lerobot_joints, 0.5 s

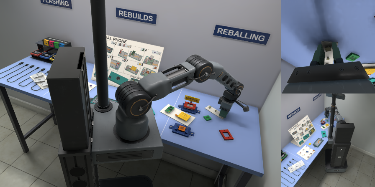R joints -19 69 56 0 54 62, 628 195 25, 0 0 -100, -68 -73 0, 25. Torso joints 558. Base. Camera -35 -636 790, 15 80 -58, 99 -15 6
{"j1.pos": -18.9, "j2.pos": 69.4, "j3.pos": 56.1, "j4.pos": -0.2, "j5.pos": 54.3, "j6.pos": 62.0, "grip.pos": 26, "t1.pos": 558.2, "forward.pos": 0.0, "left.pos": 0.0, "turn_left.pos": 0.0}

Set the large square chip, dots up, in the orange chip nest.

{"j1.pos": -18.9, "j2.pos": 69.9, "j3.pos": 55.4, "j4.pos": 0.2, "j5.pos": 54.9, "j6.pos": 62.2, "grip.pos": 23, "t1.pos": 558.2, "forward.pos": 0.3, "left.pos": 0.0, "turn_left.pos": 0.0}
